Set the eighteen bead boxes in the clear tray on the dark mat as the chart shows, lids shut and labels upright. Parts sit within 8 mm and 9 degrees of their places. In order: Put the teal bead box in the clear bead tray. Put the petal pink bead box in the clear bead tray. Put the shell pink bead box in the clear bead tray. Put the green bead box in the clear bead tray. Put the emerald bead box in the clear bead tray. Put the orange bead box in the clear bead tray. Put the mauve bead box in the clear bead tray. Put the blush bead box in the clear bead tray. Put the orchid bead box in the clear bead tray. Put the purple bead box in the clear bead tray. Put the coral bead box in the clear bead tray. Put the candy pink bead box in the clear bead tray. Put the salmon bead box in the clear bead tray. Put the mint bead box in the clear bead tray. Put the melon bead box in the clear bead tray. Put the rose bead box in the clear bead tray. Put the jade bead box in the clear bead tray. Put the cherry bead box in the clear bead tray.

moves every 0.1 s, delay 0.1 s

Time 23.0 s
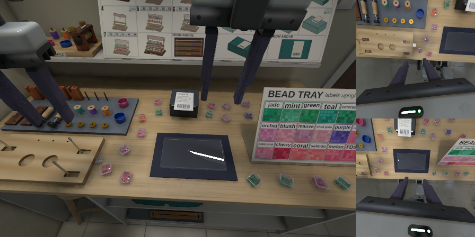C546 R522551318500600500594500467051e589488284 L439565314500600498599501514051e380504266

R508539541500534500500e493510512 L527545537498504499500
R510540543501534500500 L528546538499505499500
R511540543501533500500 L528546538499505500500e532510538
R511539544501533500500 L529545538499505500500e535514537
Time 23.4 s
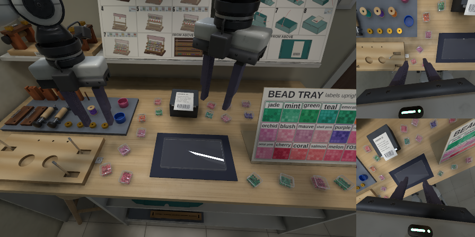C546 R526569337500600499566499425051e585494290 L451585330499600494600501507051e392507283

R511539544501533500500 L529545538499506499500e537519535
R512539544501534500500 L527542535499506499500
R512539544501534500500 L524537531499505500500
R512540544501534500500 L518527522500503500500
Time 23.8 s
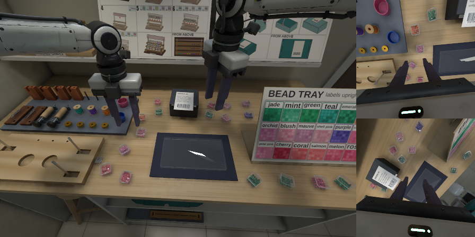C546 R530584353500600499526499403051e578504298 L461600343499600491600501500051e409516298

R511540542501534500500 L511516513501502499500
R508537537502533500500 L505507506501501499500
R506534531502530500500
R503525521501523500500
